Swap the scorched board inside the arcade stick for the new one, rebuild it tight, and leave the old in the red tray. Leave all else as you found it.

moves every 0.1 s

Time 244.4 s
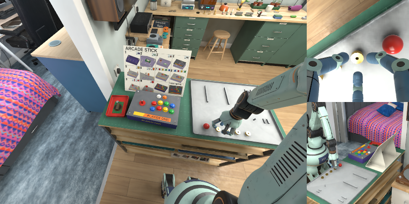C556 R592657312500600500465500594034t500474647i521512646m478513646e571520274

R500513499
R500511500501498499500t500502500
R500508500t500506500i496498501m503498501
R500505500500500500500i496498500
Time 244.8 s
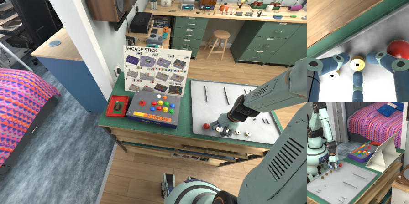C556 R592662312501600500462500593033t500477647i521512647m478512646e572522278

Rt500505500i496497500m504498500
Rt500504500i495497500m505497500
Rt500503498i496498498m504498498
Rt500507497i491495496m509495496
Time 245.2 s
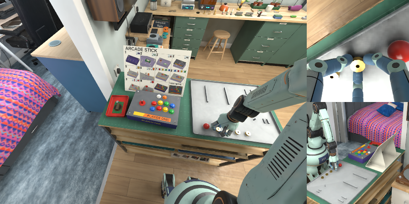C556 R592663312500600500463500593023t500481647i516509647m482510647e573523278

Rt500512495i486492492m515491492
R500495500500493500500t500513494i485491491m516491491
R500486500500482500500
R493477501500468500500i486492492
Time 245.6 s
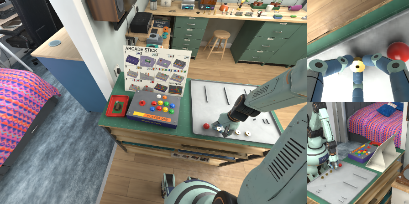C556 R592660312500600500451500587019t500483646i515509645m484510646e572521276

R483470502500455500500
R469473503500448500500
R456482505500446500500
R448489506499447500500
